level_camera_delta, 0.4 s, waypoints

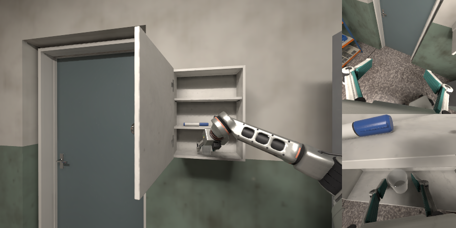R 190 187 751, -4 55 83, 100 0 5, 74. L -464 32 54, -13 62 77, 99 7 10, 144. Camera 1479, 0 0 100, 100 0 0

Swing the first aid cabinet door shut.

R502498482500500500502
